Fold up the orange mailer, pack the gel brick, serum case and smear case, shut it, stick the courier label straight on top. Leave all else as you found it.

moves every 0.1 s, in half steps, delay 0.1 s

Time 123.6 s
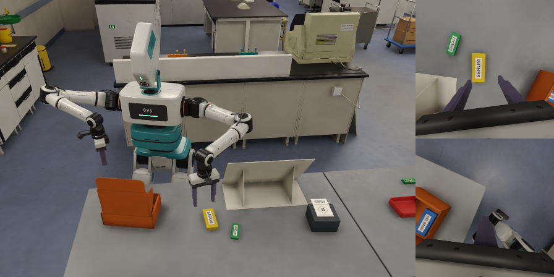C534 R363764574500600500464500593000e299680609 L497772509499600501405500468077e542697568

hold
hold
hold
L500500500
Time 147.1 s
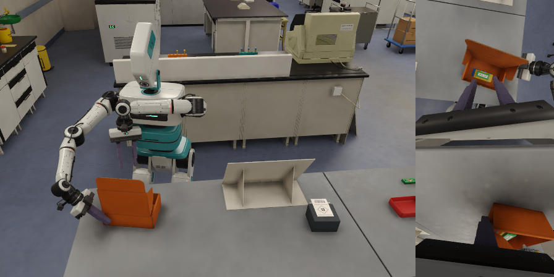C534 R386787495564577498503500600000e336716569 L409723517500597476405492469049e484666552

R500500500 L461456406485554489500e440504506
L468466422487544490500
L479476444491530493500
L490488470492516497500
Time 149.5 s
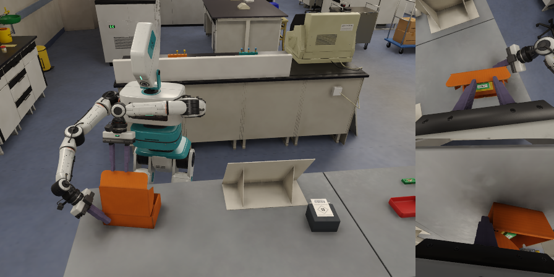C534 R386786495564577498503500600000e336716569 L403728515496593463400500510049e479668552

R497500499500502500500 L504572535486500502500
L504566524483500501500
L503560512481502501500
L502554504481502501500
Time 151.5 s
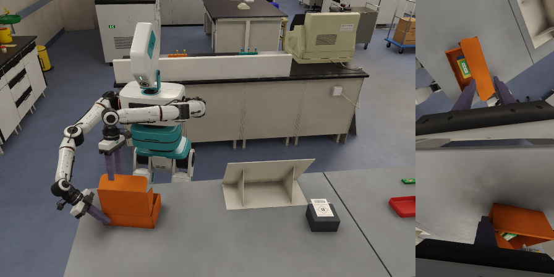C534 R385787495564577497504500600000e335716569 L399726503498598479480479404053e468672551

hold
L501500497498500501500
hold
hold
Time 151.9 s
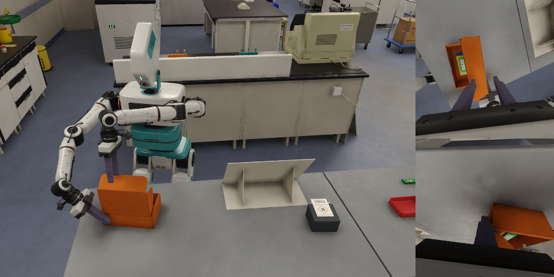C534 R385787495564577497504500600000e335716569 L399726501498598480490480403053e463673552

hold
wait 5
L498510496502500499500
L498526496504500500512
L499546503509500501500
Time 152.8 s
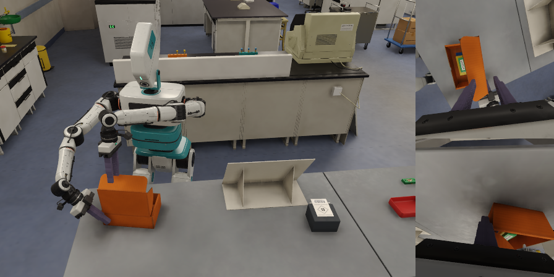C534 R385787495564577497504500600000e335716569 L399726500498598480490480403053e463674552

L500560511513498499500
L503564518516500498500
L503560523516500498489
L503548529513500499500
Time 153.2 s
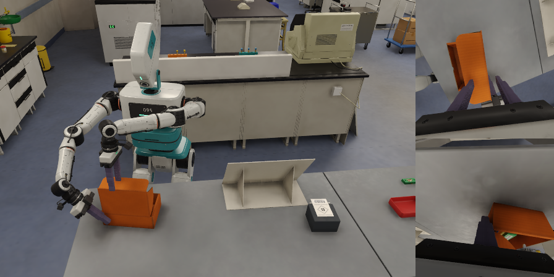C534 R385787495564577497504500600000e335716569 L399738503499599489490489401065e462680550

L505540537510500498486
L505540543
L505542548500500500500e537500491
L505544548492500501500
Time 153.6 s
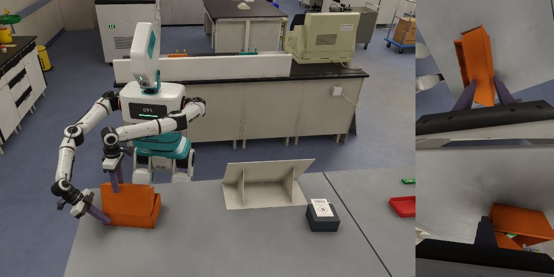C534 R385787495564577497504500600000e335716569 L400747510500600497490497401051e466684548

L506546545485500500500
L505548537477500501500
L503550529471500503500
L504548520465500504497
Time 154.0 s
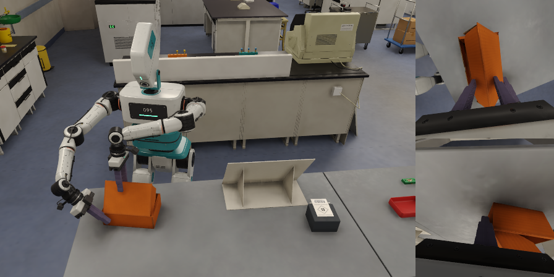C534 R385787495564577497504500600000e335716569 L400756520499599486490486402051e474682547

L502546516462500503509
L501542513466500501500
L500538511473500503504
L500530506484500502500
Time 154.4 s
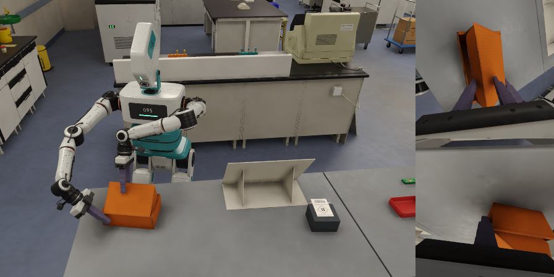C534 R385787495564577497504500600000e335716569 L401765524497591460490459409051e474680547

L500526506
L501524508509500501500
L501524513523500499504
L501522513535500496500
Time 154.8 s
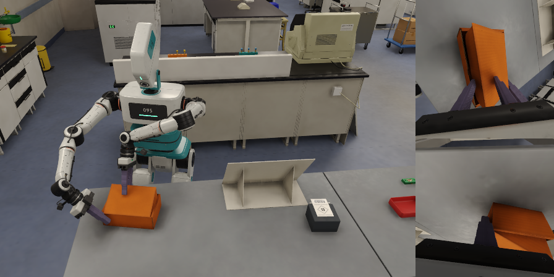C534 R385787495564577497504500600000e335716569 L401771527496589455491454411054e473681547

L500520511543500495497
L501518508546500496500
L500516506542500498500
L500516504532500498500
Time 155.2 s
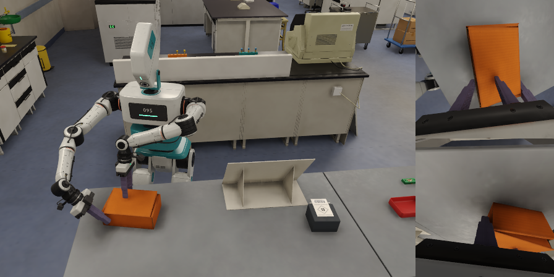C534 R385787495564577497504500600000e335716569 L402775529499598482490482402056e475688545

L501514502523500497500
L500508500
R496494500 L501496502
R465468499501504502500 L509458505500504500503
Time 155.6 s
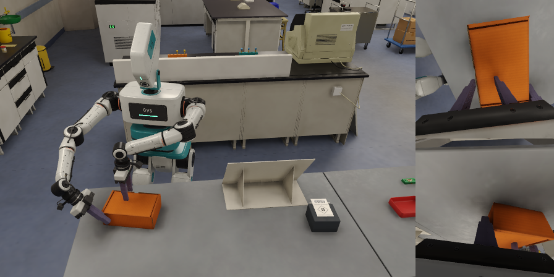C534 R385787495564577497504500600000e335716569 L402777529500600500490500400056e473694544

R432440503501506502500e452458520 L524422510500508500495
R414426506500508504500e445448523 L555434523500514500500
R417430513501506508500e447446529 L584470536500520500486e590470503
R437446537501502519500 L594492539502524499500e596478507
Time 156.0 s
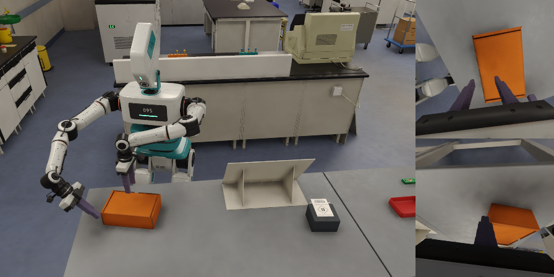C534 R373776495562578494508500600000e326709573 L408766532500600500484500401059e481687545

R458462565500496530500 L590498538502524499500e587488511
R466472586501492539500 L590500538502522499493
R467472598501492543500 L598500542501524497500
R477478607500488541500 L605500545501526497494
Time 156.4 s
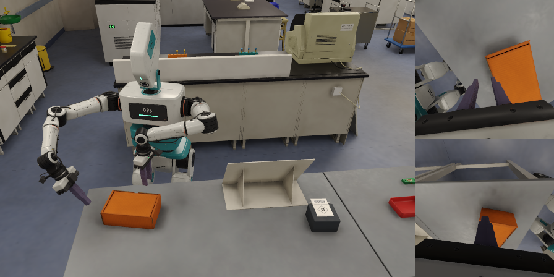C534 R362766508545589495507502600000e313694583 L428764541499600500467500406038e502684547

R491488612501482534500 L605500545502526499500
R500498615502478525510 L605500545502526499494
R507502614501478519500e477474544 L605500545501526497500
R511502615501476517514 L593500541501524497496
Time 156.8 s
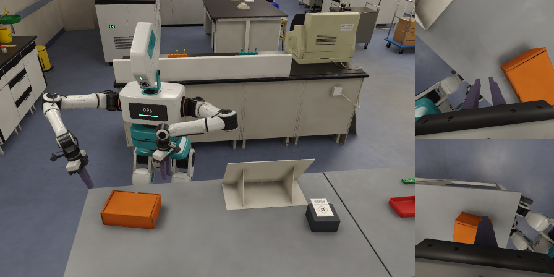C534 R359763532521598497495504600000e305684596 L450764550499600500449499414026e525686556

R511504615502476516500 L572500533501518497500
R510504613502476516505 L545500520501512497500
R510504613502476516500e490486528 L518500508
R509504600502478514500
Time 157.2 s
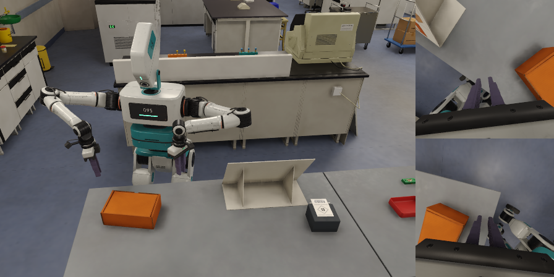C534 R361764556509600499477503597019e300680605 L466764557500600500438500422022e540689568

R506502578501482513500
R505502548501490508500
R502502521
R500500504
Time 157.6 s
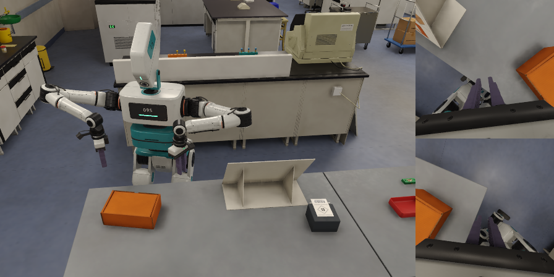C534 R363764573500600499465501594019e299678609 L466764557500600500437500422022e540689568

hold
hold
hold
hold
hold
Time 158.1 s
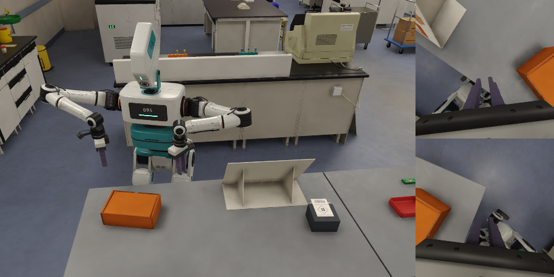C534 R363764574500600500465500594019e299678609 L466764557501600500437500422022e540689568

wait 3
B500500501
B499500505
B498500512
B498500518
B497500524
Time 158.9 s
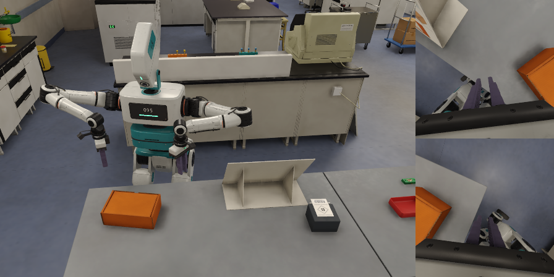C534 R364764573500600500463500593019e300678607 L468764558501600500439501421022e541689570

R502500499500498500500 L502500499 B496500530
L503500501 B495500536
B494500541
B493500546
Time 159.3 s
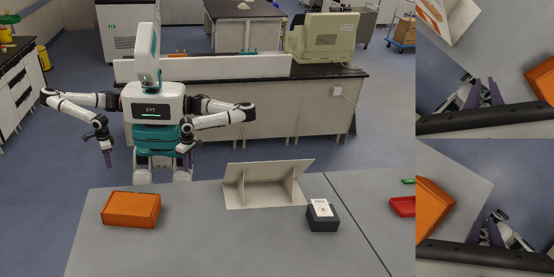C534 R371764570500600500455500589019e304678597 L476764564501600500446500416022e548689582

B493499552
R500500500 B492499557
B492499561
B491500565
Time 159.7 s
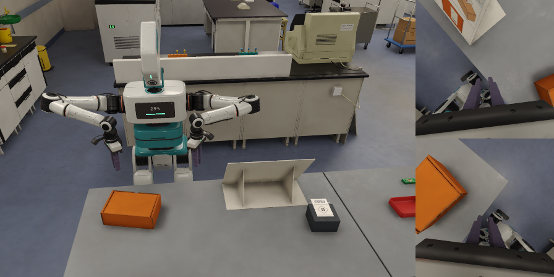C534 R383764565500600500441500581019e312678582 L487764576500600500460500408022e556689605

R502500499 B490500569
L501500502 B490500572
L501500502 B490499575
B489499578
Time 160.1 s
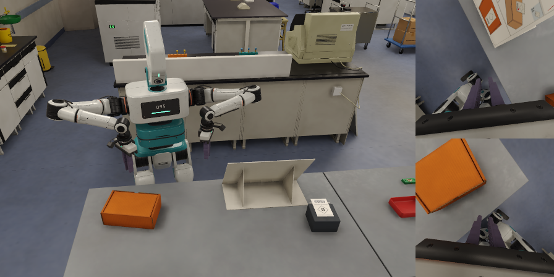C534 R401764562500600500426500567019e328678563 L500764594500600500480500402022e561689637

B489499580
B489499582
B488499583
L500500500 B488499584
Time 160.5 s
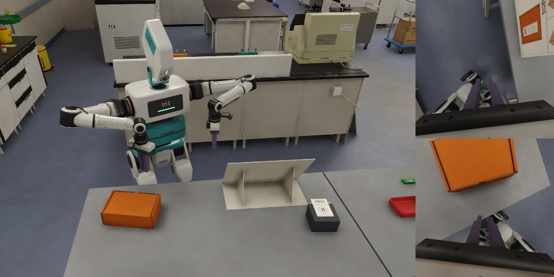C534 R421764562500600500412500547019e350678546 L510764618500600500504500400022e559689674

B488499585
B489499585
B489499584
B488499583
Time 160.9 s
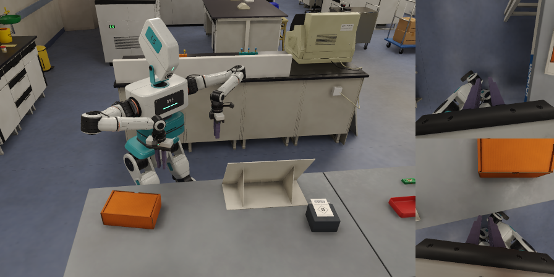C534 R442764569500600500403500523019e378678535 L514764645500600500529500404022e546689712

B488499582
B489499580
B490499578
B490500575
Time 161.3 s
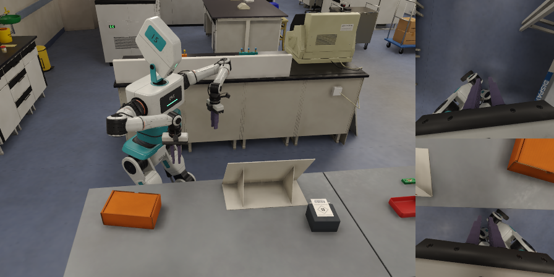C534 R460764580500600500400500498019e406678531 L510764671500600500552500415022e525689744

B490500572
B490500569
B491499565
B492499561
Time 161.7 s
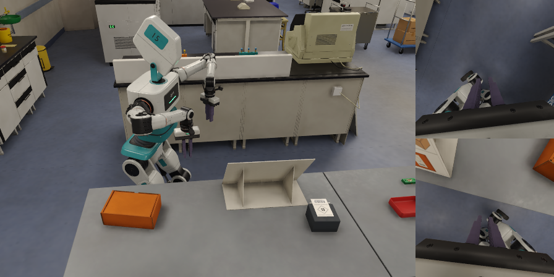C534 R473764593500600500403500476019e432678534 L502764694500600500570500428022e500689768

B492499556
B493500551
B494500546
R499500498 L502500499 B494500541
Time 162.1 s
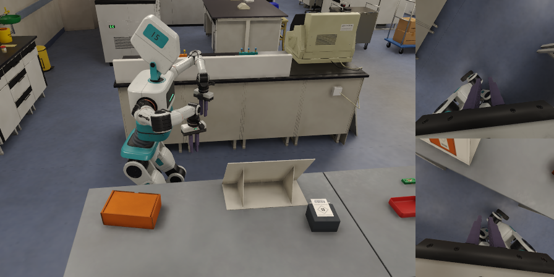C534 R481764605500600500409500459019e451678539 L492764709500600500581500442022e478689782

B495500536
L499500498 B496500530
B497500524
B497500518
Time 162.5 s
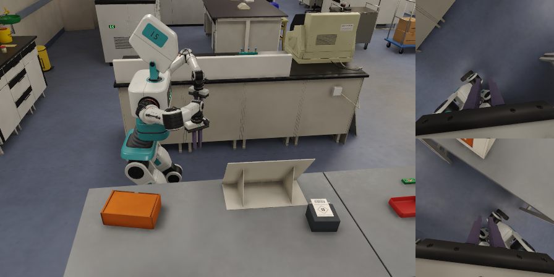C534 R485764613500600500414500449019e462678544 L485764718500600500587500451022e462689789

R499500498 B498500512
B499500506
L502500499 B504500501
B515500499
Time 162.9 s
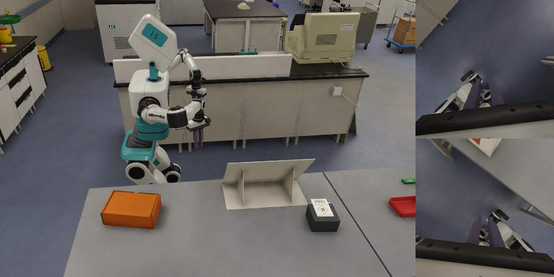C534 R487764616500600500416500446019e466678547 L482764721500600500589500455022e456689791

B528500500
B540500500
B550500500
B557500500
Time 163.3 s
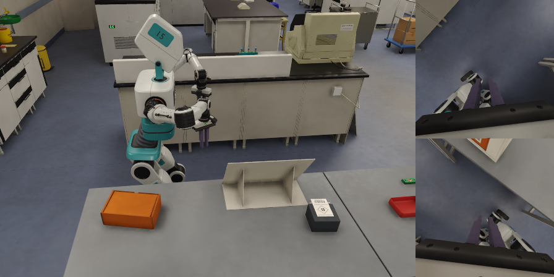C534 R497764617501600500416500446019e476679547 L493764721500600501589500454022e467689791

B561500500
B563500500
B561500500
B557500500
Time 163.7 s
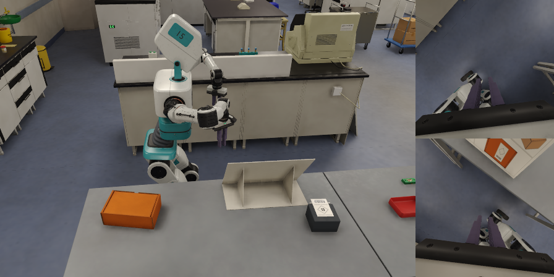C534 R524764618500600500416500446019e502679548 L519764723500600501589500454022e494689793

B550500500
B541500500
B529500500
B517500500
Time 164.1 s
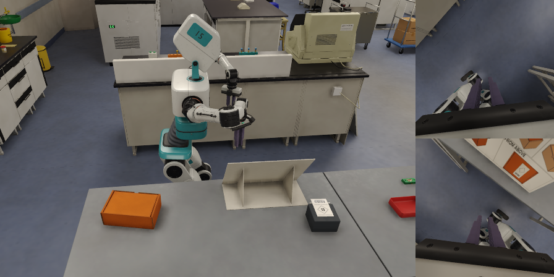C534 R546764619500600500416500446019e525679549 L542764724499600501589501454022e516689794

B506500499
B501500494
B501500486
B503500478
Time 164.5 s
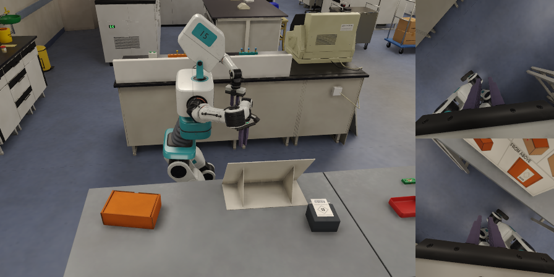C534 R550764619500600500415500447019e529679549 L546764723500600501589501454022e522689794

B506500470
B507500462
L501500497 B509499454
R499500498500502500500 B510499448
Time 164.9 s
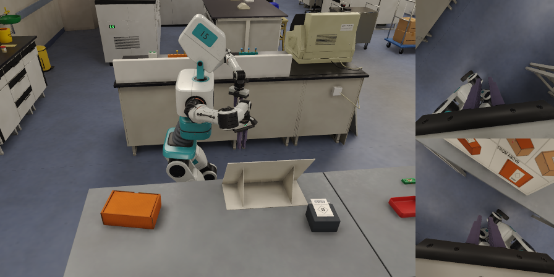C534 R547764612500600500411500454019e520679544 L553764717500600501584500446022e534689789

B510500442
B511500437
B512499431
B513499427
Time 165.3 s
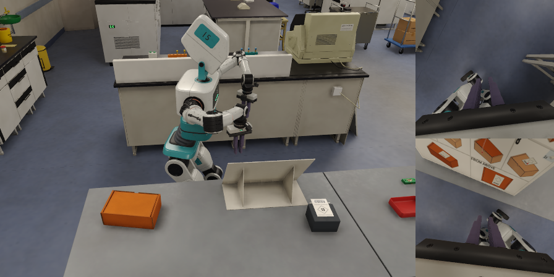C534 R541764599500600500404500471019e502679537 L564764701500600501574500432022e559689775

B513499424
R498500501 B513499421
B514499419
L499500498500502500500 B514499418
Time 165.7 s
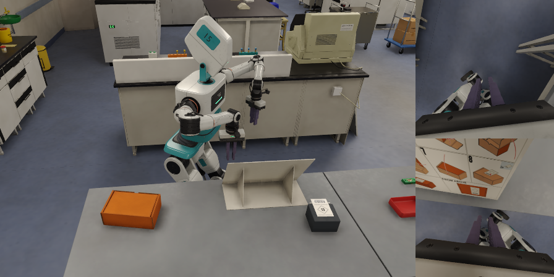C534 R529764584500600500400500494019e476679533 L575764678500600501556501417022e587689751

B514499418
B514499418
B514499420
B514499422
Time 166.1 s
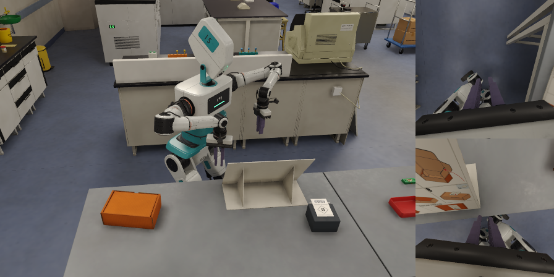C534 R512764572500600500402500519019e449679535 L580764651500600501533501406022e610689719

B513499426
B512499429
B511499434
B510499439
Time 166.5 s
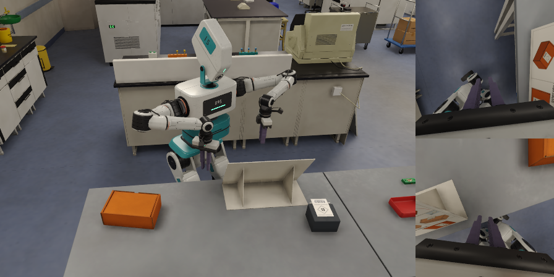C534 R495764564500600500409500541019e425679543 L579764626500600501511501401022e624689685

B510500445
L501500502 B509500452
R502500499 B507500459
B505500466
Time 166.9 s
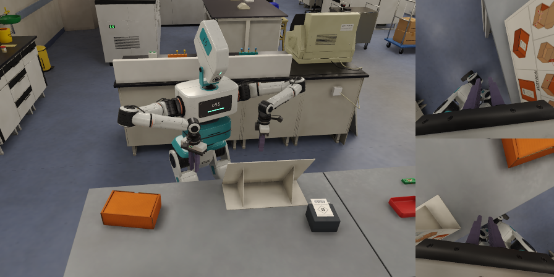C534 R481764562500600500417500556019e408679553 L575764608500600501493501400022e629689659

B504500473
B503500482
B502500490
R502500499 L501500502498498501500
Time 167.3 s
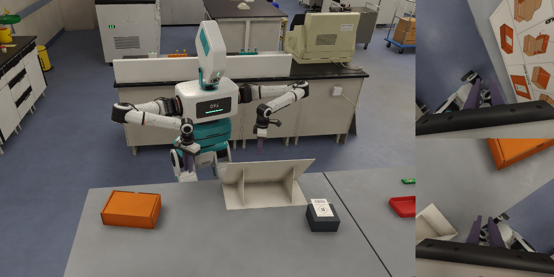C534 R474764561500600500422500563019e401679558 L571764600500600501485501401022e630689646

hold
L502500499500500500500
hold
L500500500
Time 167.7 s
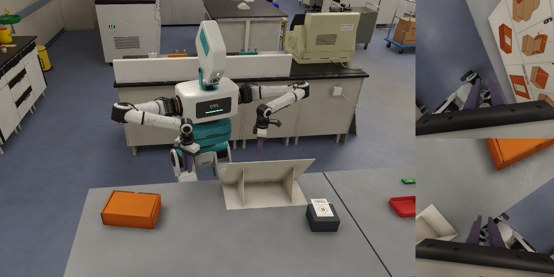C534 R474764561500600500422500563019e401679559 L571764599500600500485500401022e630689646

hold
hold
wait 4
L510472461492478512500
L520444422483454527500
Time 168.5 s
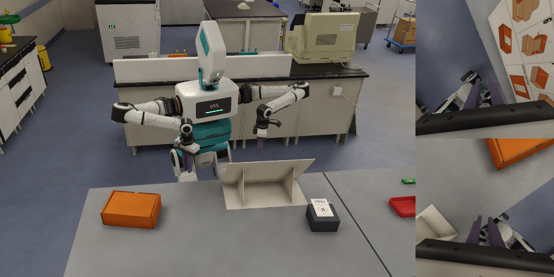C534 R474764561500600500423500563019e401679559 L572764598499600500487500401022e630689646

L528432410479446533500
L534428414481448532500
L540422420482452534500
L545420425480454536500
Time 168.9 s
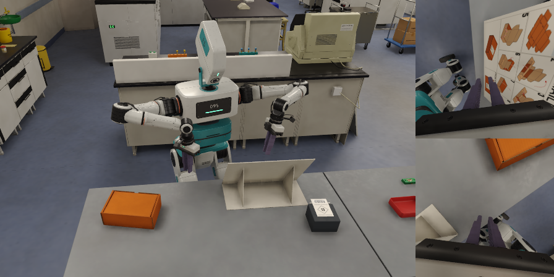C534 R474764561500600500423500563019e401679559 L578748579479596481528488405022e632691654

L550420434480454536500e502502542
L555418440481454538500
L561416444481456538500
L565418449484458539500
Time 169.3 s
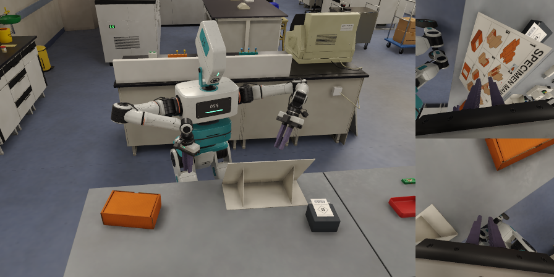C534 R474764561500600500423500563019e401679559 L589730565463583459562489422022e632692663

L570420454485458543500
L575420456484458546500
L582426462483460548500
L585434465487460551500
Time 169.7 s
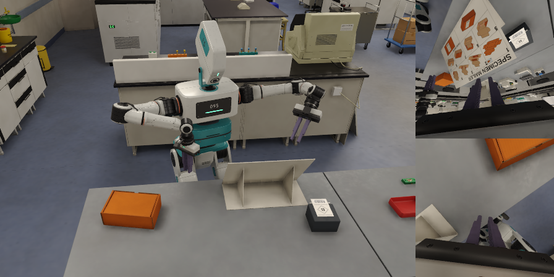C534 R474764561500600500423500563019e401679559 L605712555455564437584506446022e632694668

L588446466490460554500
L588462466491462556500
L586486466495464556500
L581508466500466556500
